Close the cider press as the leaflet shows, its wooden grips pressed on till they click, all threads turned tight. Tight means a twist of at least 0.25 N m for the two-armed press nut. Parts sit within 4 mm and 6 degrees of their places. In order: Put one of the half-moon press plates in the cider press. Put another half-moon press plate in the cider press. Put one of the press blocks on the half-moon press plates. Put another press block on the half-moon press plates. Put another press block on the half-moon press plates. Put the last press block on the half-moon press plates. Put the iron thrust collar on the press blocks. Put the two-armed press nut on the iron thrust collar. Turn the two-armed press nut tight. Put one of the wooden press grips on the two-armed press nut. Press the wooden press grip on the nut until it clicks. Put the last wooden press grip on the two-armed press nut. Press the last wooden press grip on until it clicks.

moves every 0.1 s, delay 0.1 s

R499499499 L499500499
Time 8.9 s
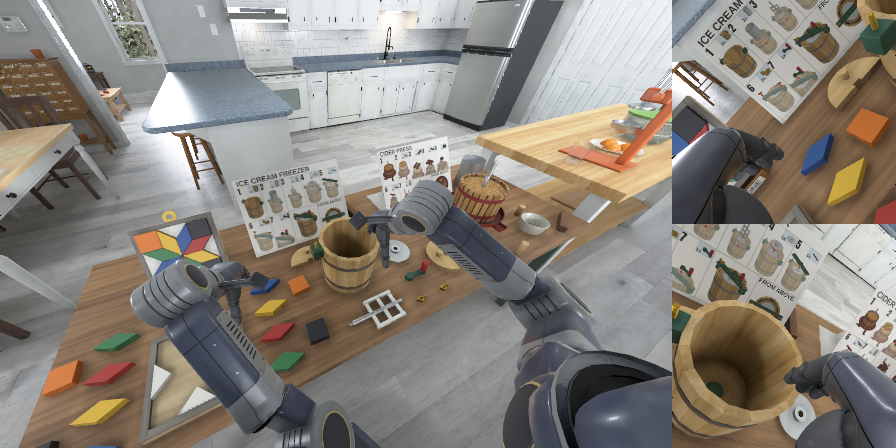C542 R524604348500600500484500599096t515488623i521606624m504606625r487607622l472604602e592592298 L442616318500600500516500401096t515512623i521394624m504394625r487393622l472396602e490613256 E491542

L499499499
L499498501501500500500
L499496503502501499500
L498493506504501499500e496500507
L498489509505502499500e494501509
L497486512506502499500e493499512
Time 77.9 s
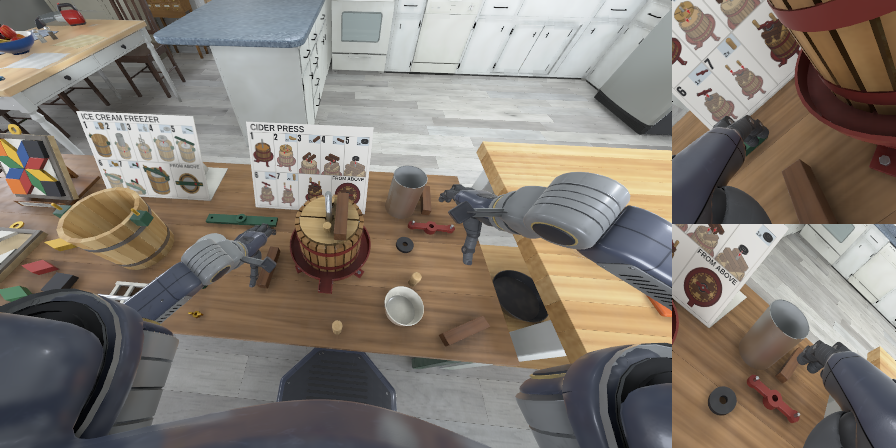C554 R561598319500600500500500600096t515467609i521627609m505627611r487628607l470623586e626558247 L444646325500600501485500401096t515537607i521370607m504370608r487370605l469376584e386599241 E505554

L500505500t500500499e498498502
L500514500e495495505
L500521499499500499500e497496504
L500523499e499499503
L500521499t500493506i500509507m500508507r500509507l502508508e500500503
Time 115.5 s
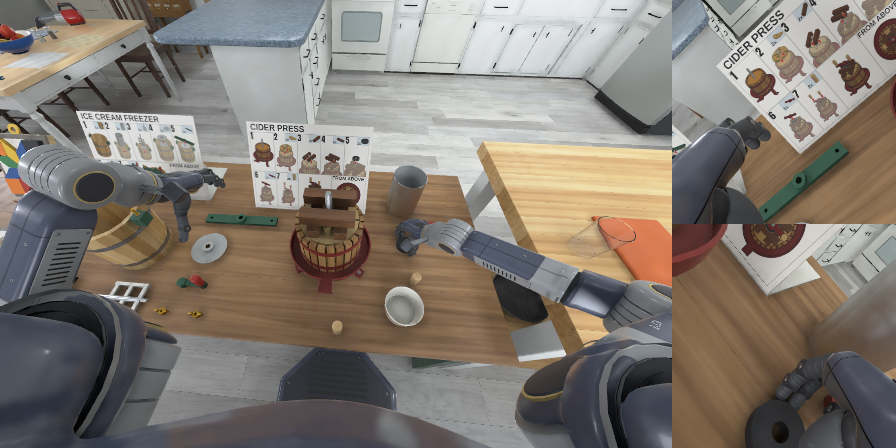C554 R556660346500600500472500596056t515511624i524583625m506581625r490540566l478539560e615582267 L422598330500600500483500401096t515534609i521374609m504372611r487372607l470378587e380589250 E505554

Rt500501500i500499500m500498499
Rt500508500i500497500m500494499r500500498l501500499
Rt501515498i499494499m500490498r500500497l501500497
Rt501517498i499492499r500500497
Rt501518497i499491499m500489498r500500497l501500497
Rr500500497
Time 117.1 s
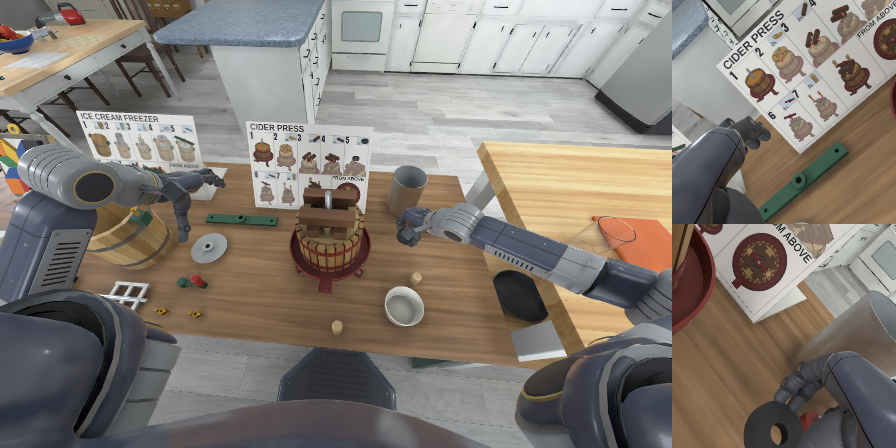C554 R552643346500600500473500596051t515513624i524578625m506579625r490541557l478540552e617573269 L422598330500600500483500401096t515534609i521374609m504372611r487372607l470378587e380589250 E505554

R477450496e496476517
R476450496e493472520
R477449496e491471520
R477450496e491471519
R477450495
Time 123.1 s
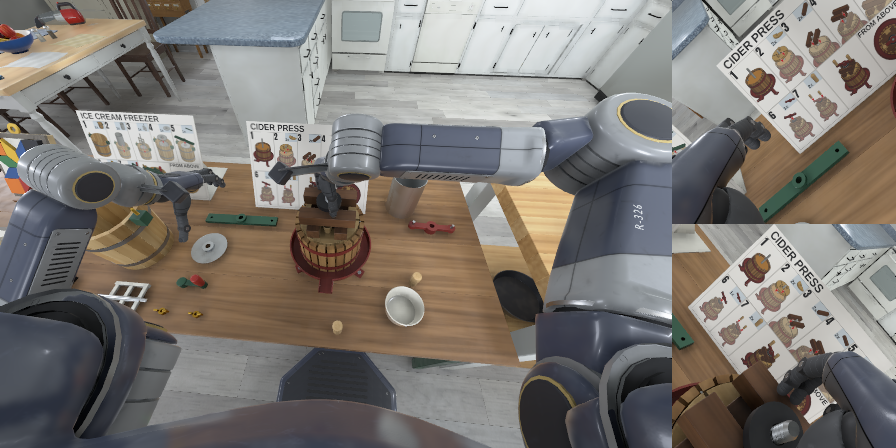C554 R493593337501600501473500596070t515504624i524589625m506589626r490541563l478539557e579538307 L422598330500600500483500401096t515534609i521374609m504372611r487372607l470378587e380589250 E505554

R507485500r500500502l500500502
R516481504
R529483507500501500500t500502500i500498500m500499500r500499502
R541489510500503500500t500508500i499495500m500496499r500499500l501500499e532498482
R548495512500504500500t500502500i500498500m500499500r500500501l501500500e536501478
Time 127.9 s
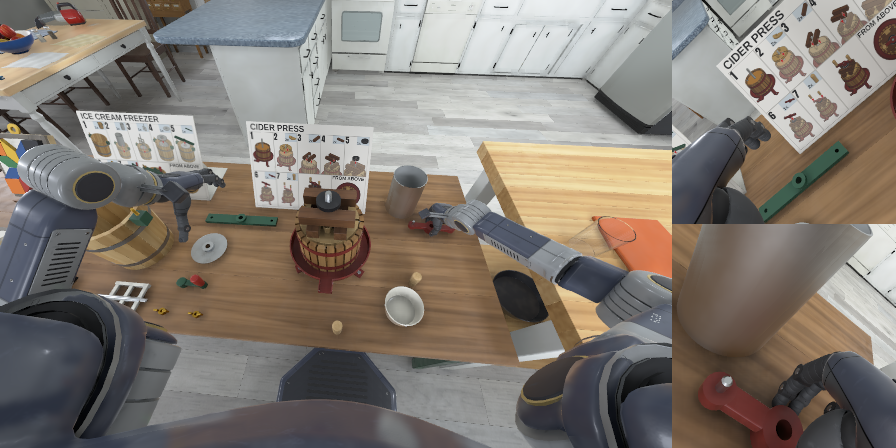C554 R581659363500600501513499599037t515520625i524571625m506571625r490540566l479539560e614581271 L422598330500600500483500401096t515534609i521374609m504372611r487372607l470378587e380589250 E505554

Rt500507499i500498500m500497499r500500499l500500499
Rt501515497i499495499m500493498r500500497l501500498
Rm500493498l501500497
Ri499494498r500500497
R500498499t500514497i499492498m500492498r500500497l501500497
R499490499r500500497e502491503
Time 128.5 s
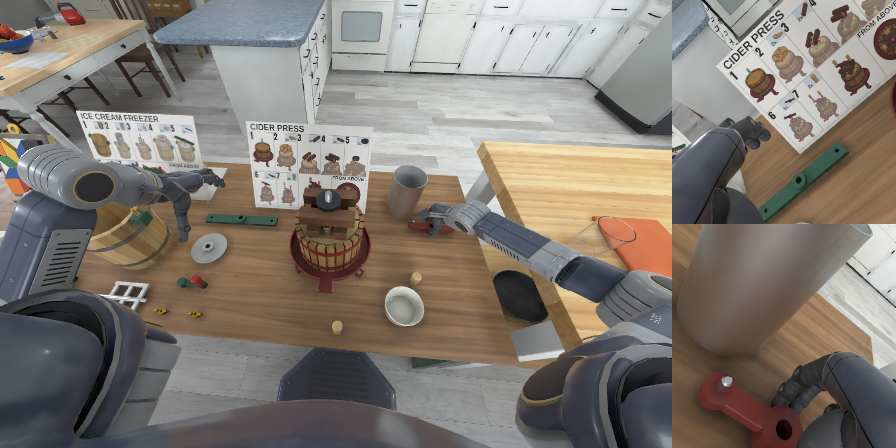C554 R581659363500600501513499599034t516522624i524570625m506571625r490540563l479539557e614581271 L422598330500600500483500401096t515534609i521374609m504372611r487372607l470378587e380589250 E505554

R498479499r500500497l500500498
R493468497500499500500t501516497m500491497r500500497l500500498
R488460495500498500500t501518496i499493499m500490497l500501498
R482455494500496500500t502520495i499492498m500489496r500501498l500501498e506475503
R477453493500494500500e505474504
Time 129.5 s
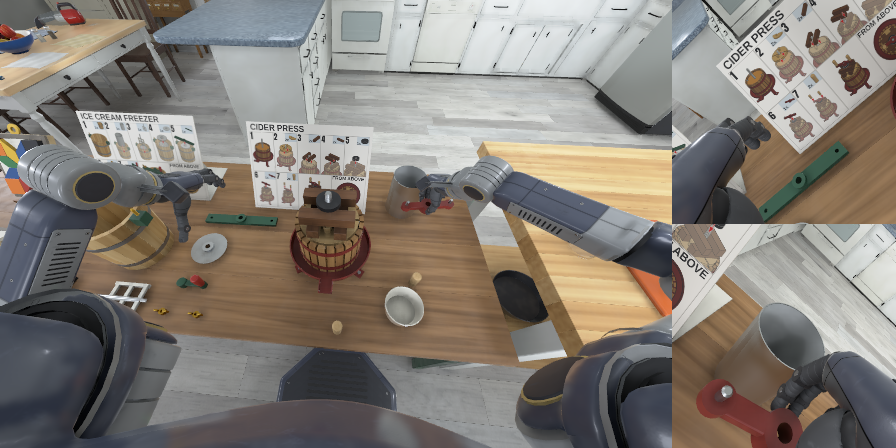C554 R563620357500600501497499600032t516523624i523568625m506570626r490541557l478541552e618560272 L422598330500600500483500401096t515534609i521374609m504372611r487372607l470378587e380589250 E505554

R471454490500492500500e494476510
R471454491500493500500e494476510
R470454491500493500500e492476511
R470455490499492500500e490476512
R468456489499492500500e488477513
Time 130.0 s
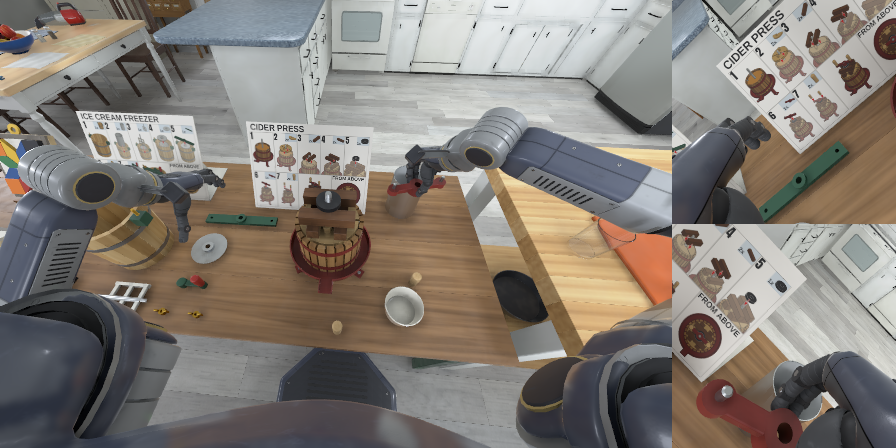C554 R545594352500600500481500598032t516523624i523568625m506570626r490543556l478542551e614544279 L422598330500600500483500401096t515534609i521374609m504372611r487372607l470378587e380589250 E505554

R465459489500493501500e486487517
R462464488500493501500e482495522
R458470487500492500500
R454476486500492500500
R451484484500493500500
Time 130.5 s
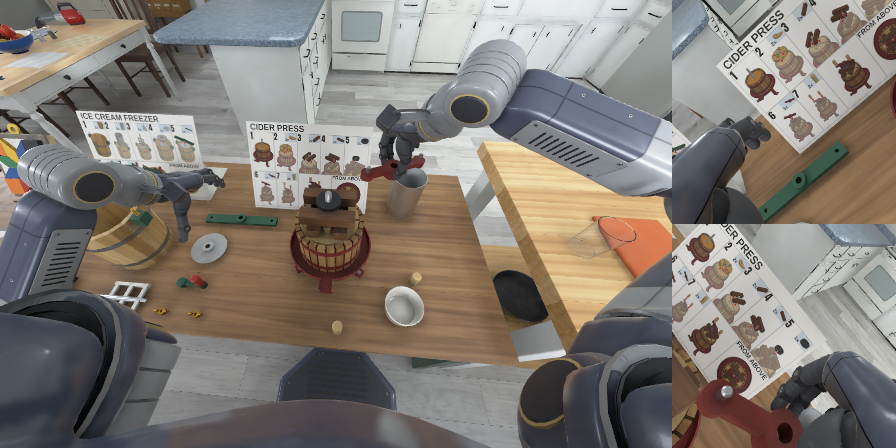C554 R526577346500600501469499595032t516523624i523568625m506570626r490543556l478542551e607539287 L422598330500600500483500401096t515534609i521374609m504372611r487372607l470378587e380589250 E505554

R450491484500493500500e470489524
R451497484500494500500e468490523
R455501485500495501500e468492520
R462506488
R472510491501498500500
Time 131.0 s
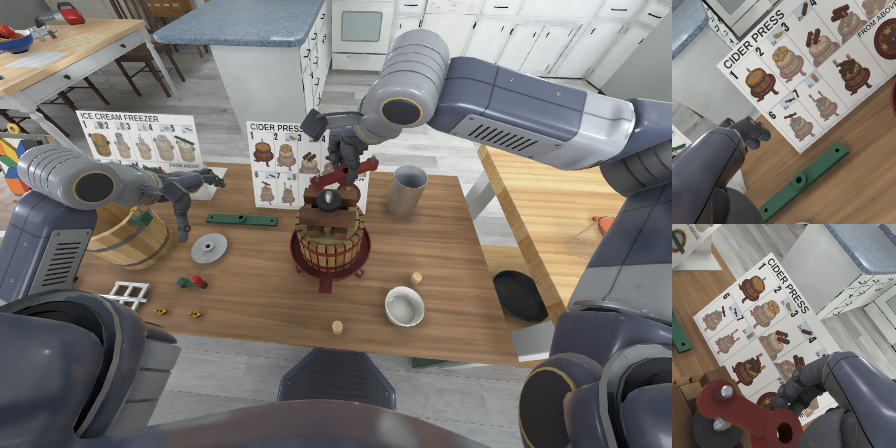C554 R498576338500600500458500591032t516523624i523568625m506570626r490543556l478542551e587533301 L422598330500600500483500401096t515534609i521374609m504372611r487372607l470378587e380589250 E505554

R484513493
R493512496
R499507498500500501500t500519495
hold
hold
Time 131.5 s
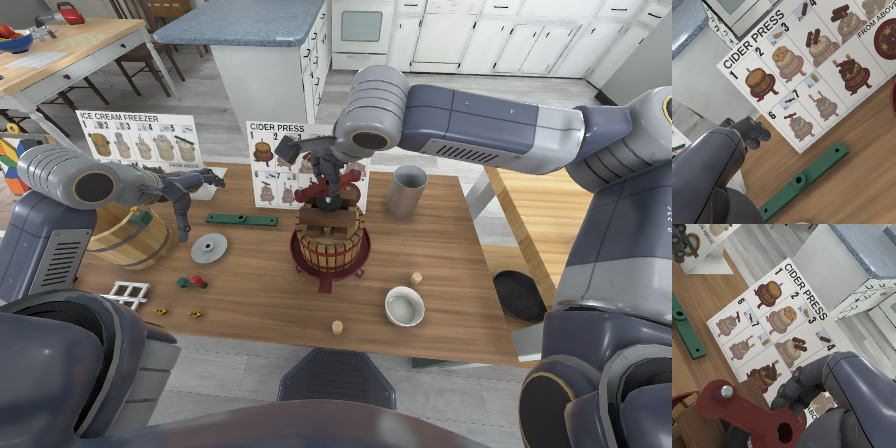C554 R493581336500600500457499590032t515523624i523568625m506570626r490543556l478542551e583535304 L422598330500600500483500401096t515534609i521374609m504372611r487372607l470378587e380589250 E505554

hold
hold
hold
R502498498
hold
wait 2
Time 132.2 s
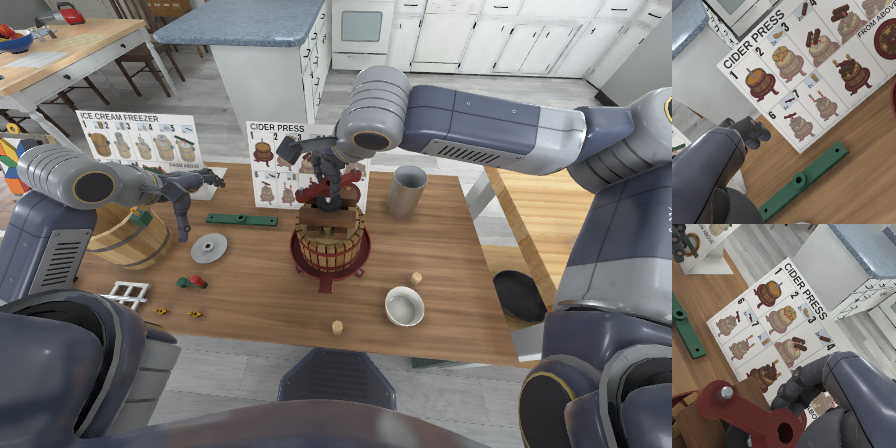C554 R493581336500600501457499590032t515523624i523568625m506570626r490543556l478542551e584536304 L422598330500600500483500401096t515534609i521374609m504372611r487372607l470378587e380589250 E505554

R500499499500503498500
R499499499499506497500
R498499499499507496500
R498499499499506496500
R499499498500504498500
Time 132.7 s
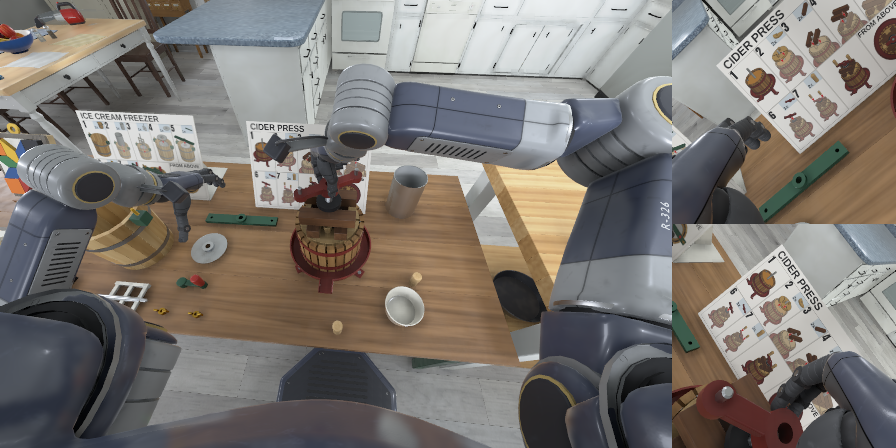C554 R492582336504600499465502594032t515523624i523568625m506570626r490543556l478542551e580534305 L422598330500600500483500401096t515534609i521374609m504372611r487372607l470378587e380589250 E505554

R501500498
hold
R501500499
R501500499
R501501499
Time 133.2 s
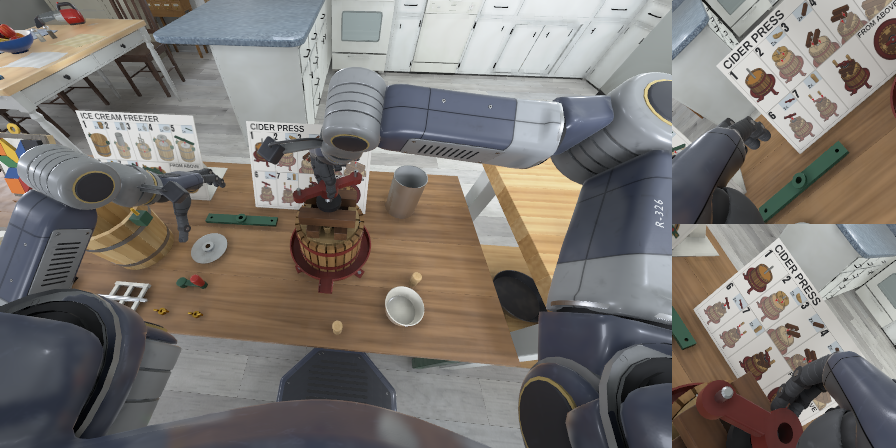C554 R492583336505600499467503594032t515523624i523568625m506570626r490543556l478542551e578533306 L422598330500600500483500401096t515534609i521374609m504372611r487372607l470378587e380589250 E505554

R501503499e500500500
R501504498
R501502498
hold
hold
R501500499t500510498i500496499m500494498
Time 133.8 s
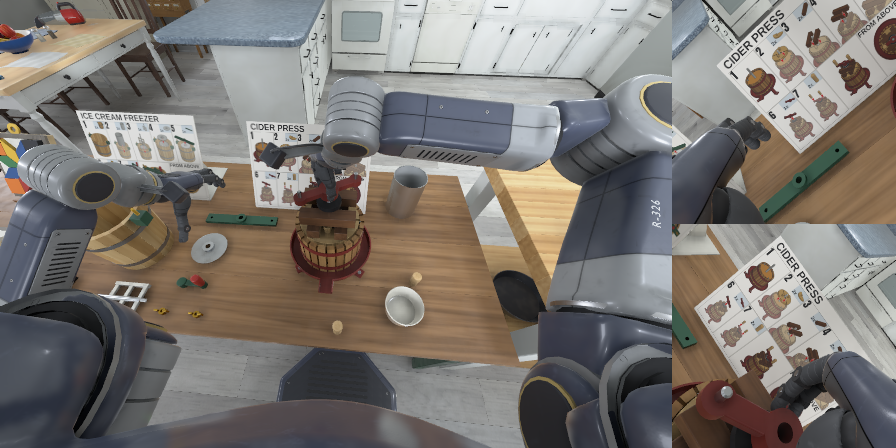C554 R492584336505600499467503594032t515522624i524568625m505570626r490543556l478542551e578533306 L422598330500600500483500401096t515534609i521374609m504372611r487372607l470378587e380589250 E505554

Rt499500500i500499500m500499500
R501499498t500499500i500502500m500502500
R501498498t500498500i500503500m500503500
R501492498t500497500i500504500m500504500
R501486499t500501500i500496500m501499499r500497510l501498509
R501485499t500501500i500496500m501499499
R501487500i500495500
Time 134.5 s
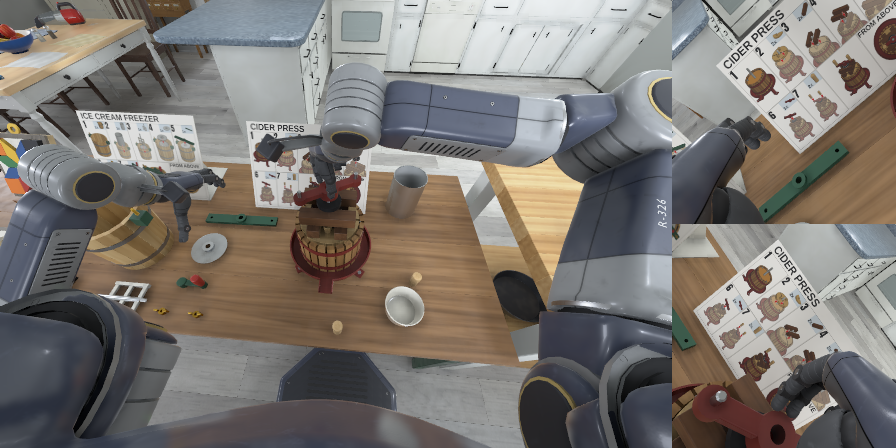C554 R492581336505600499467503594036t515520624i524569625m506573625r490540562l479540556e578532306 L422598330500600500483500401096t515534609i521374609m504372611r487372607l470378587e380589250 E505554

R500492505500499501500i500496500l500500502e500497499
R500497511i500496500e501500500
R500499513500500502500i500495500
R500499513501500502500i500495500
R500499513501499502500i500495500
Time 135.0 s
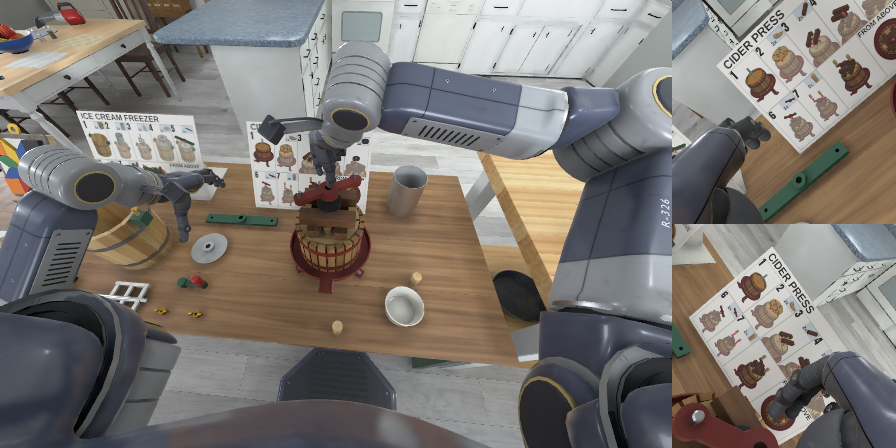C554 R492578342503600499466502594032t515521624i524562625m506573625r490540566l479539560e578532305 L422598330500600500483500401096t515534609i521374609m504372611r487372607l470378587e380589250 E505554

R500499513501499502500i500495500
R499499513501500502500i500495500
R499500512500500502500i500495500
R500504507i500495500
R501508501t500501500i500496500
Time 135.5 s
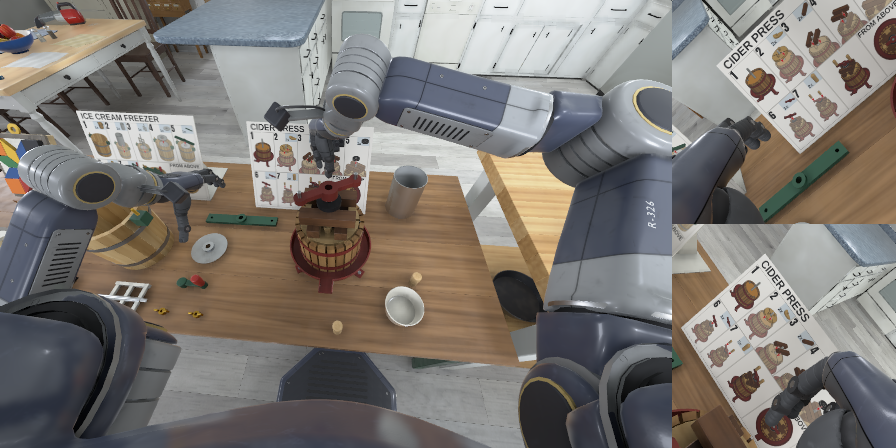C554 R491578349500600499465501594028t515521624i524555626m506573625r490540566l479539560e577535306 L422598330500600500483500401096t515534609i521374609m504372611r487372607l470378587e380589250 E505554

R501513498t501516497i498494497m500494498r500501499l500500499e502503500
R502515499t500504500i500498500m500497501r500501500l500499500
R501509499t500504501m500497501
Rt499501501m500497501r500500501
Rt500504500m500495500
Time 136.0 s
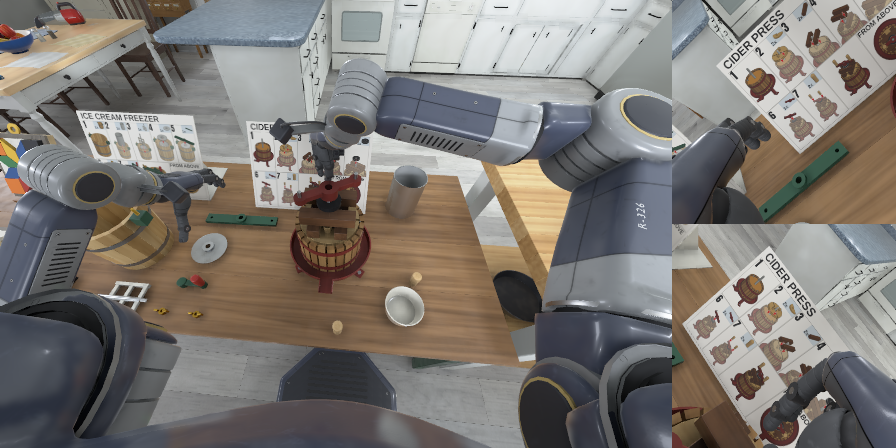C554 R491584349500600500465500594017t515528624i524551626m506569625r490541566l478539560e578537307 L422598330500600500483500401096t515534609i521374609m504372611r487372607l470378587e380589250 E505554

Rt500506500m500495500l500501500
Rt500505500m500495500
Rt500505500m500495500
R504500498t500505500m500495500
R511500495t500505500m500495500
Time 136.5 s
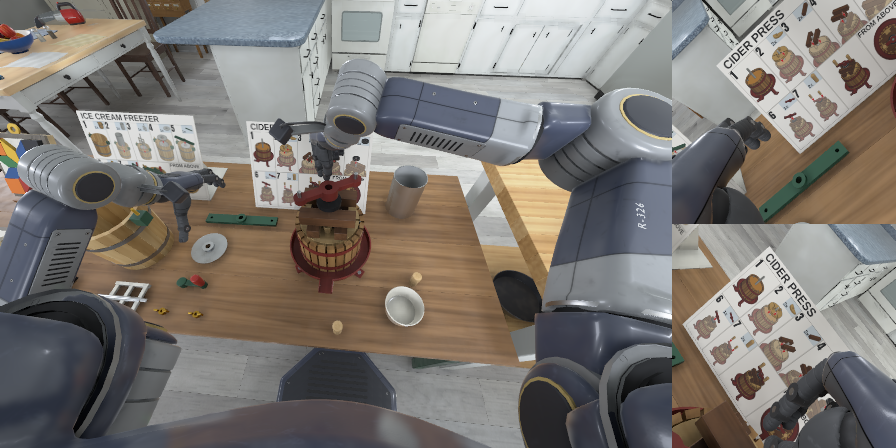C554 R491584349500600500465500594005t515536624i524551626m506561625r490540566l478539560e578537307 L422598330500600500483500401096t515534609i521374609m504372611r487372607l470378587e380589250 E505554

R519499492t500505500m500495500
R526499489t500505500m500495500
R527499483m500495500e526499486
R523500473t500504499i499497499m500498499e524496485
R515501464t501517493i497489496m499492496r500500498l501500498e519494487
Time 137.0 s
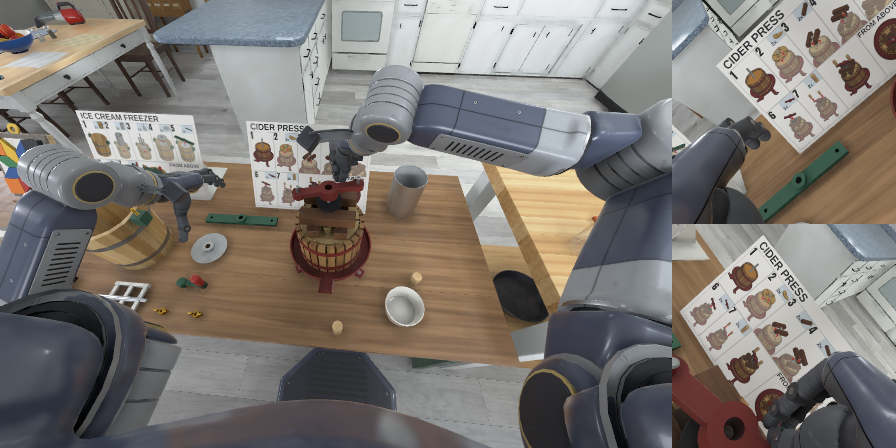C554 R502584343500600500466500594000t515543624i524552626m506554626r490540566l478539560e588537302 L422598330500600500483500401096t515534609i521374609m504372611r487372607l470378587e380589250 E505554

R501500461t503528486i495484493m499487492r500500497l501500497
R487500464t503521491i496489495m499491495r500500497
R472500472t504529484i494483492m497486492r500500497l501500497
R464500484t504530483r500500497
R461501499t505531481i494483491m497485491r500500497l500500498e461495517
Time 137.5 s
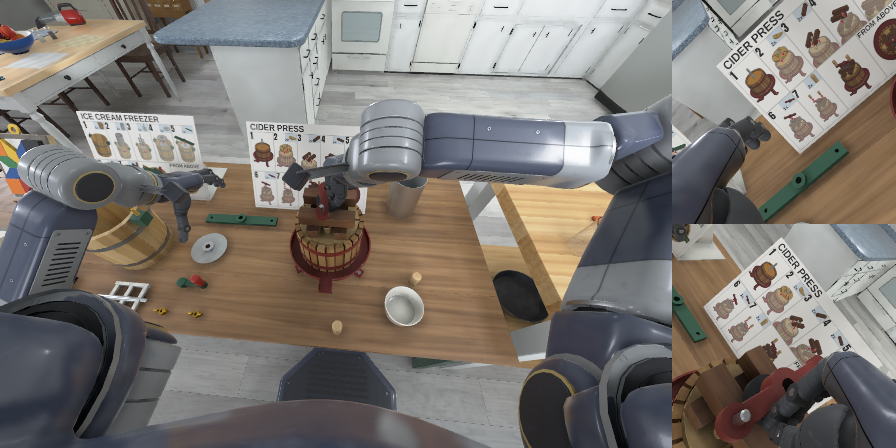C554 R496584326500600500465500594000t516547623i525549625m508551624r490540562l479539556e587534302 L422598330500600500483500401096t515534609i521374609m504372611r487372607l470378587e380589250 E505554

R465501513t502524487i494488494m497490494r500500497l500500498e465498514
R473500526l500501498e474502510
R485500534t503527485i493485493m497488493r500501498l500501498
R501500538t502520489i496488495m496492496r500501497l500501498
R514500535t501512494i497492497m497496498l500501498
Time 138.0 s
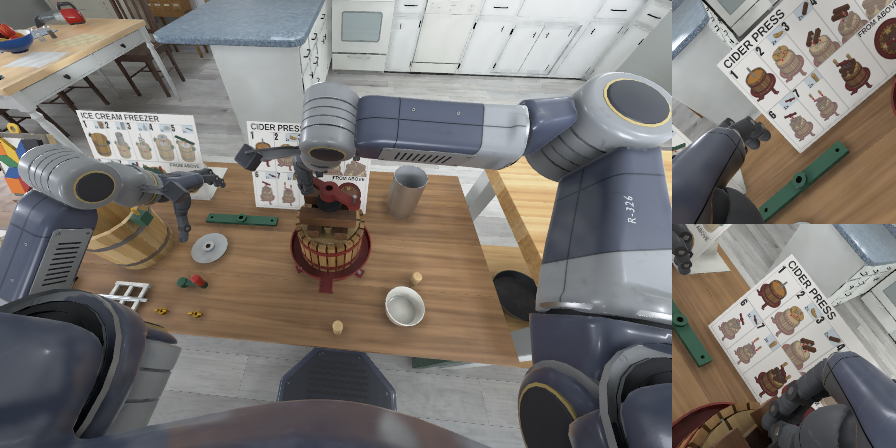C554 R482585337500600499465501594000t517548623i526550625m507550624r490541558l479540553e571534308 L422598330500600500483500401096t515534609i521374609m504372611r487372607l470378587e380589250 E505554

R528500527t501505497i497497499m499499500r500501497l500501498e522505494
R536500515t500495501i499500500m501504502l500501498e531502489
R540499501i499500500m500504502r499502500l500501500
R537499485i499497499r499501502l500499502
R529500473t499498500m500502500r500500504l501499503
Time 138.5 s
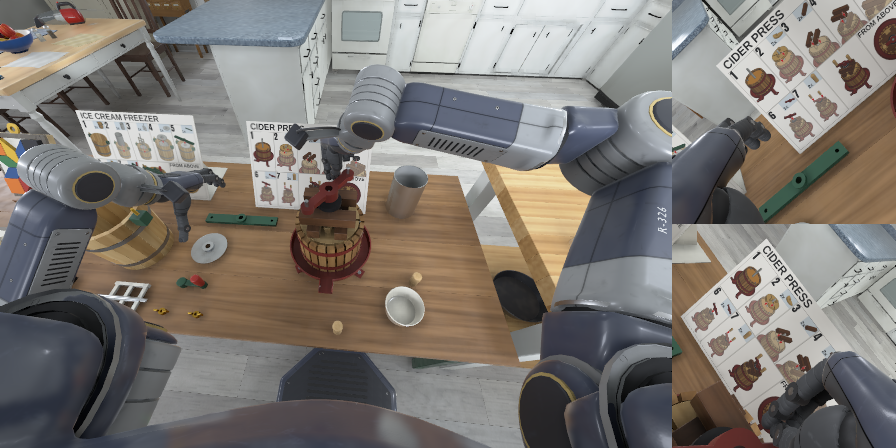C554 R498585346500600500465500594000t516548622i526552626m505551624r490542556l478542551e583537304 L422598330500600500483500401096t515534609i521374609m504372611r487372607l470378587e380589250 E505554

R518501465t501511495i497491496m500495497r500499503l501499503e520495486
R503501461t503523488i495486494m500489494e507491493
R488500462t504528483i492481491m499487492r500500499l500500499e492492503
R474500469t504525485i493486493r500501498l500501498e477492512
R467500482t503519489i494489494m500493496r500501498
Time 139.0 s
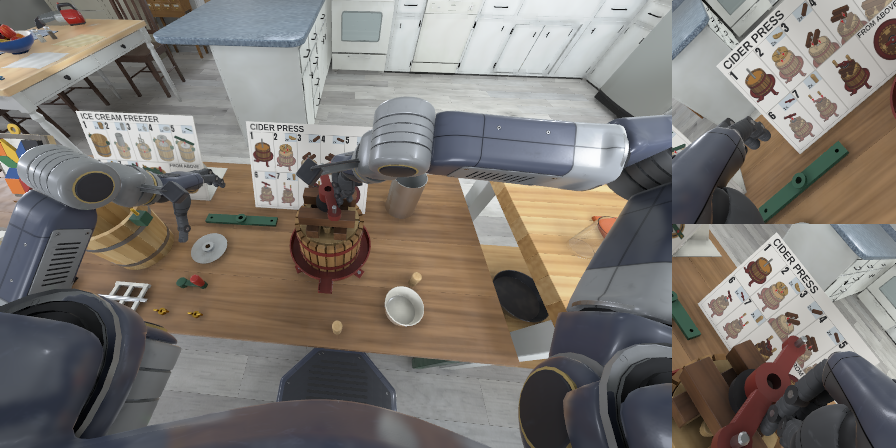C554 R500585328500600500465500594000t517557618i525546624m505543619r490542558l478541553e590534300 L422598330500600500483500401096t515534609i521374609m504372611r487372607l470378587e380589250 E505554

R462500496t503518489i496487492m499498499r500501498l500501498
R463500511t504512494i500490495m499503502r500501498
R471500524t504515491i498487494m499501501r500501498l500501498e472502511
R483500532t503518488i495487494m499497498l500500499e483505507
R499501537t504517489i495490495e497507503
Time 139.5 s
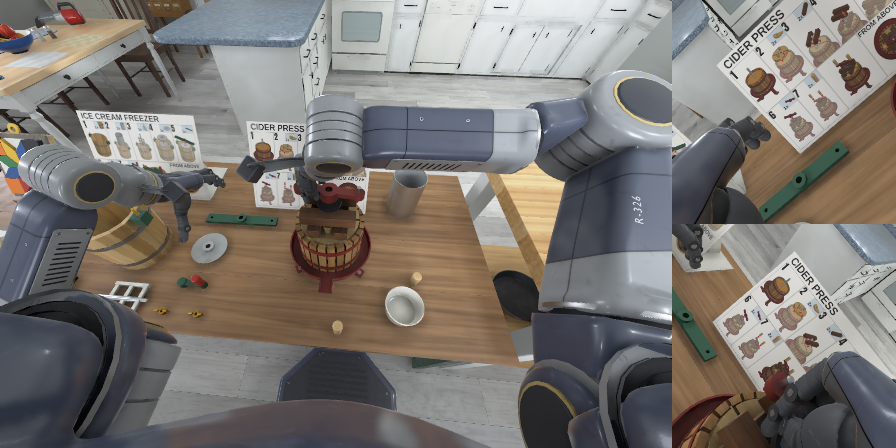C554 R483585333501600499465501594000t514559617i523546623m505542618r490543555l478543550e573533308 L422598330500600500483500401096t515534609i521374609m504372611r487372607l470378587e380589250 E505554

R513501535i497486493m500497499l500500501e509507499
R527500529e521506495
R536500519t505518488e529506491
R540500504t503514492i498490494m499500500r499501499l500500499e536503486
R538500488t502506498i499492495m499504502r499501498l500501498
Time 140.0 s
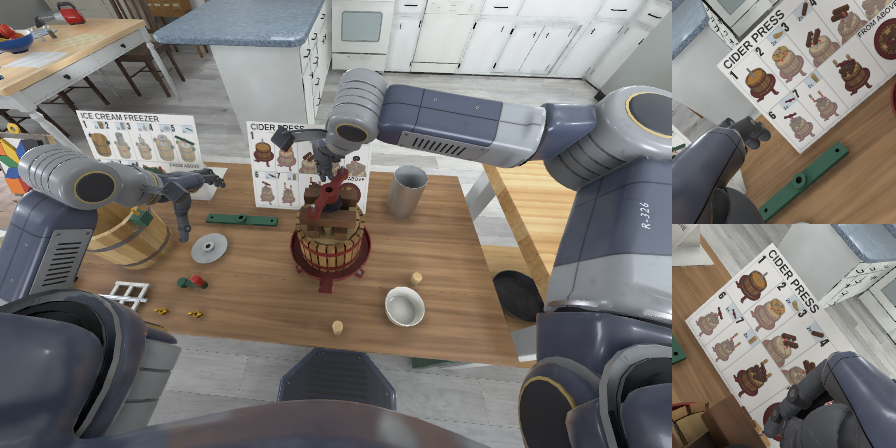C554 R494586347500600499466501594000t514559618i522545623m505541617r490544555l478542551e579536306 L422598330500600500483500401096t515534609i521374609m504372611r487372607l470378587e380589250 E505554

R531500474t502498503i502496497m500508504
R519500465t501488507i503501500m500511506r500501498l500501498
R505501461t499485507i500503500m500510505r500500501l501499501e509493492
R491500462i500502500r500499503l501498503e495490500
R478500469t497486505i500504500m500508504r500498505l502498505e480491510
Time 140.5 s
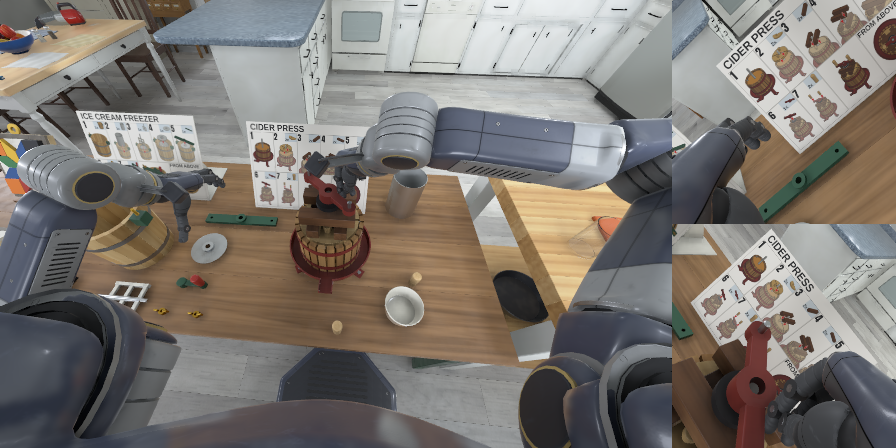C554 R503586332500600500466500594000t516558620i525547623m505546620r490544554l477543549e592535299 L422598330500600500483500401096t515534609i521374609m504372611r487372607l470378587e380589250 E505554

R472500478t497487505i501503501r500498505l501498505
R482500489r500499504l501498504
R495500496t496487504m500507503r500499503
hold
R502499499i501501501m500507504l500500501
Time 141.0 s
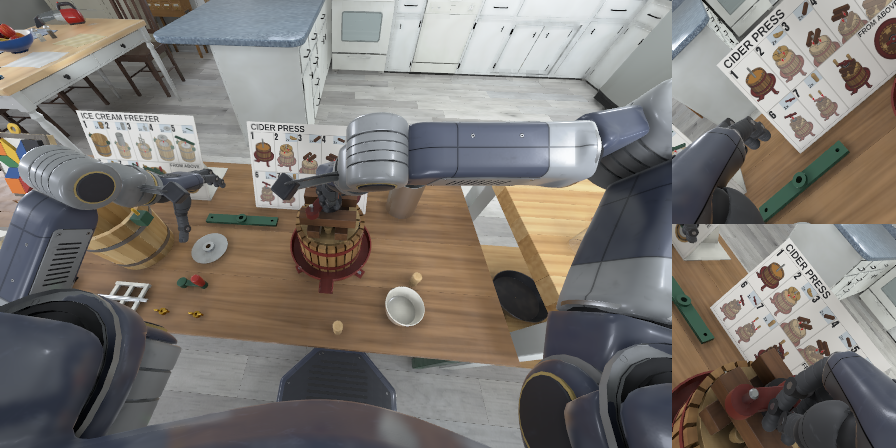C554 R495587325500600500466500594000t516558620i526549623m505547620r490541561l479539555e584533303 L422598330500600500483500401096t515534609i521374609m504372611r487372607l470378587e381589250 E505554

Ri502501501r500500501
R494500501t495487504
R479500504t495486504i501502501
R468500511r500500501l501500501
R470500523t496492502i500499500m500505503e471502511
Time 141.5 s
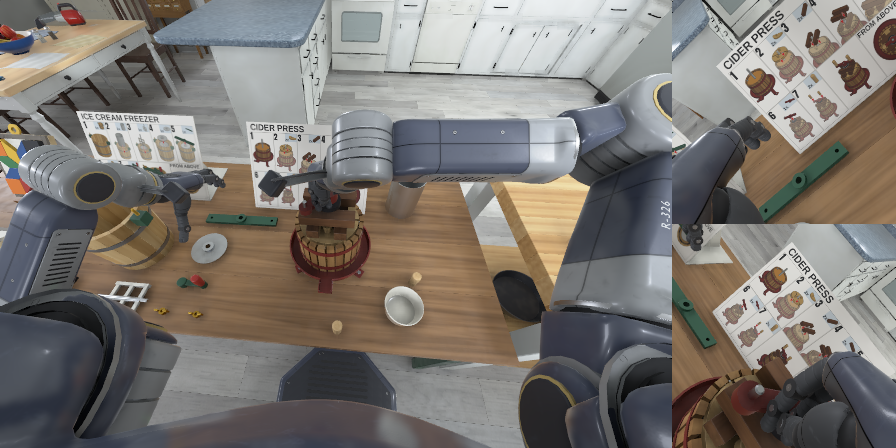C554 R489587326500600500465500594000t516556621i527548623m505546620r490541562l478539556e579533305 L422598330500600500483500401096t515534609i521374609m504372611r487372607l470378587e380589251 E505554

R480502533t498505497i498494498m499501501r500500499l500500499e481503507
R496501537t500517489i495489495m499495498r500500497l500501498e496506503
R512500536t502521486i495488494m499492496l501501498e508508500
R526500529t503517488m501494497r500500497l501501498e520508496
R534500518t504511492i497491495r500501497l500501498e528504491
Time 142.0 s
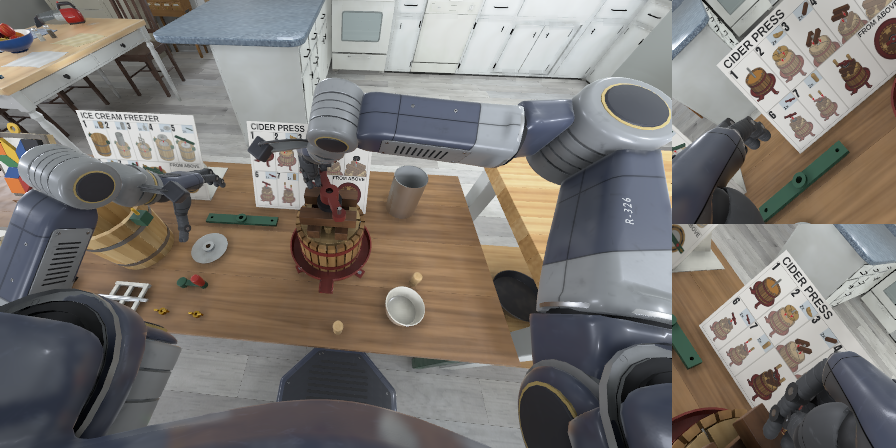C554 R485587344500600499465501594000t515565615i521545622m505541618r490541560l479540555e573535308 L422598330500600500483500401096t515534609i521374609m504372611r487372607l470378587e380589250 E505554

R541500505t503509493i499488494l500500498
R538500490t503504498i501491495m499501501r500501497l500501498
R531500476t501497503i501493497m499505503l500501498
R521500466t502491507i504497498m499509505r500501498l500501498e523496485
R507500461t501483510i505501500m499512506r500501498l500501498e510492491
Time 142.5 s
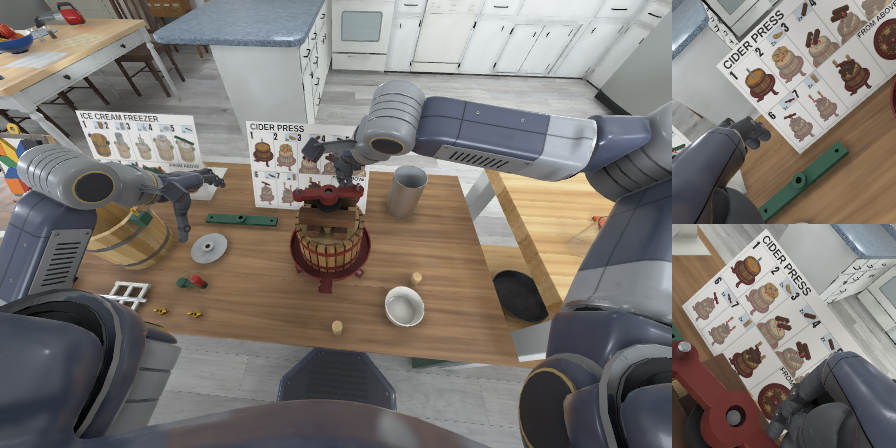C554 R503587341500600500466500594000t513565615i523544622m505541618r490542556l478542551e589537301 L422598330500600500483500401096t515534609i521374609m504372611r487372607l470378587e380589250 E505554

R492500461t498482509i502503500m500510505e496492500
R478500468t497481507i503506501m500509504r500500502l501499502e480492510
R467500478t496484505r500499505l501498504e468494517
R462501493t496487504m499507503r500498506l501498505e461495518
R463501507i502503501m499506503
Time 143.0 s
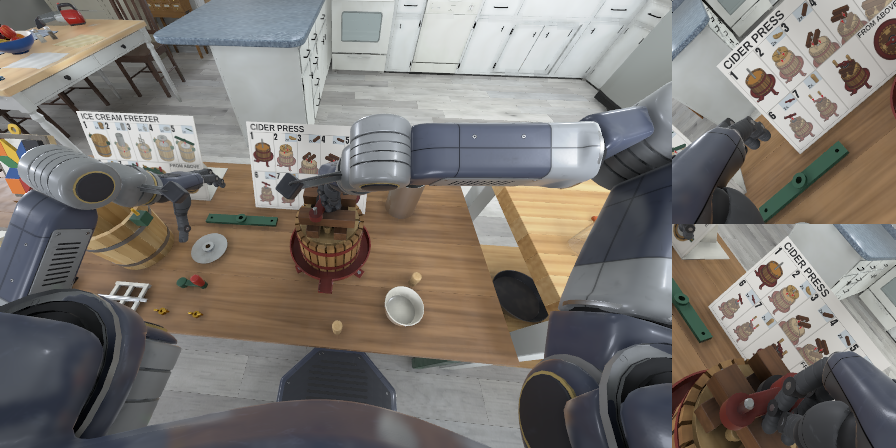C554 R494587325500600500465500594000t516558620i525547621m504547620r490542559l479541553e584532303 L422598330500600500483500401096t515534609i521374609m504372611r487372607l470378587e380589250 E505554

R469500521t497493503i500498501m500505503
R479501531t499506497i498495499m500500501
R494501537t500513492i496492497m500496499r500501499l500500499
R509500536t500506496i497495498m500499500r500501498e506506500
R524500531t500501498i498497499m501501501e519504495
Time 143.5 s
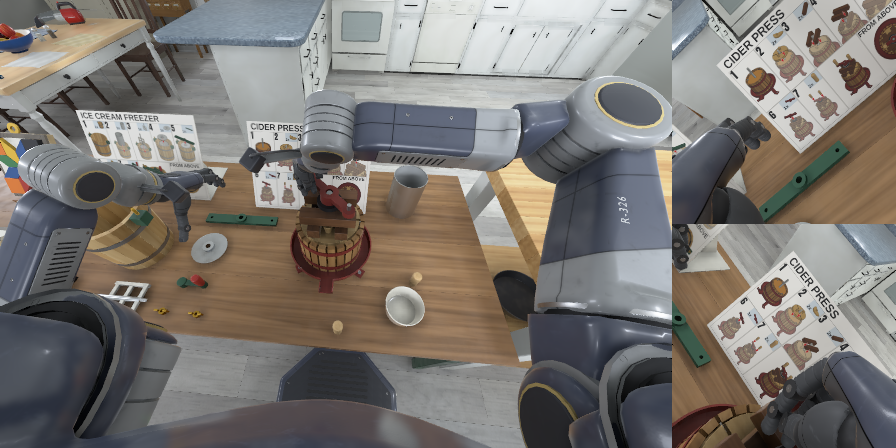C554 R483588340500600499465501594000t515560619i525545622m504544620r490541561l479540555e571535308 L422598330500600500483500401096t515534609i521374609m504372611r487372607l470378587e380589250 E505554

R532500521t504518487i495490495m500493496r499501498l500501498e526504492
R535500508i495489495r499501498e530503489
R532499496t501513492m499496498r500501497l500501498
R526499489t502506497i501492497m499503502l500501498
R519500486t502500501i504497499m499508504r500501498l500501498
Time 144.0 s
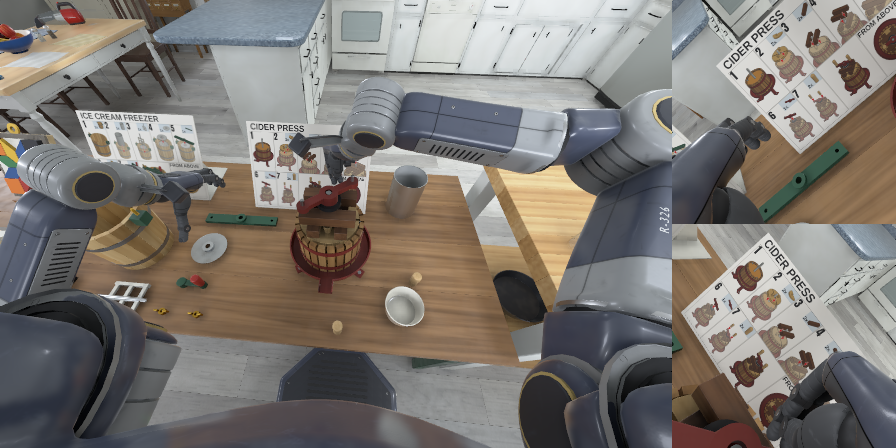C554 R498588346500600500465500594000t514557619i520543621m505541617r490543557l478541552e584536304 L422598330500600500483500401096t515534609i521374609m504372611r487372607l470378587e380589250 E505554

R513500485t501491505i503501500m499511505r500501498l500501498
R509500485t499487506i501502500m500510504
R507500486r500499501l501499501
R504500486t498489504i499498499r500498503l501498503e505496496
R502501487i498496498r500499504l501498504
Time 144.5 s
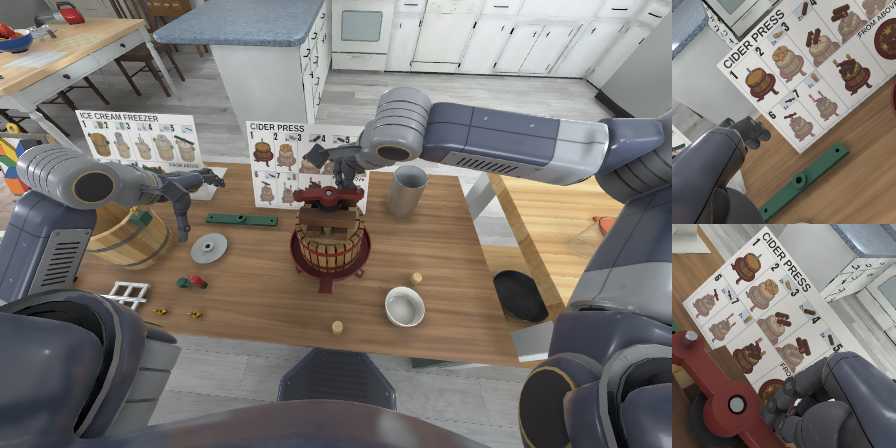C554 R504588340500600500466500594000t516553622i529552625m505550621r490543556l478542551e591536299 L422598330500600500483500401096t515534609i521374609m504372611r487372607l470378587e380589250 E505554

R501501488t499502498i495490496m500499500r500499503
Rt501515490i492484494m499492497
R498501493t503524483i489478491m499488494r500500499l500501499
R497502498t503519486r500501498l500501498
R497502502t502509494r500501498
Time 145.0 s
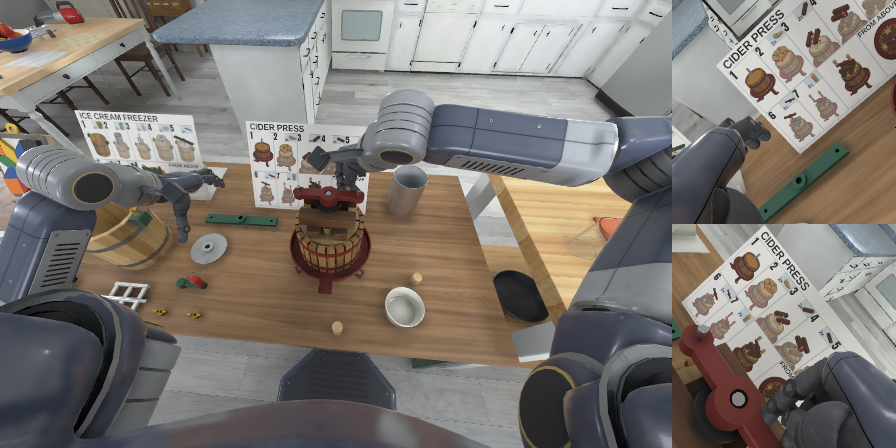C554 R504588339500600500466500594000t518568613i526552625m505543618r490542559l478541553e592535298 L422598330500600500483500401096t515534609i521374609m504372611r487372607l470378587e380589249 E505554

R496500505t500507495i493479490m499496498r499501498l500501498
R496499507m499498500
R497500505t501509494i494483492m500498500
Rt500505497i496485492m499500500r500501499
Rt498497503i497490494m499504502r500501498l500501498
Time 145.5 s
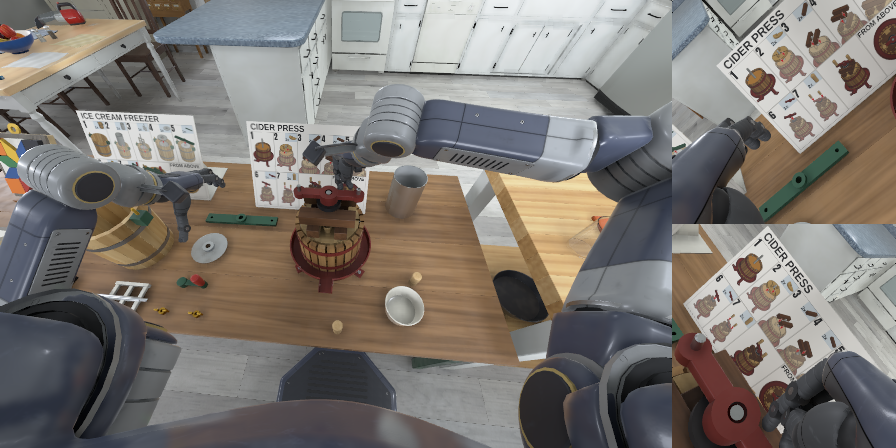C554 R502588342500600499465501594000t513567614i522548624m505540617r490543556l478542551e589536301 L422598330500600500483500401096t515534609i521374609m504372611r487372607l470378587e380589250 E505554

Rt501493505i501493495m499507503r500501498
R501497499t502486509i504498498m499510505r500501498
R501491499t499480509i502504501m500511505
R506487501t498482508r500499502l501499502
R519488505t497484505i501504501m500506503r500498504l501498504e513496490
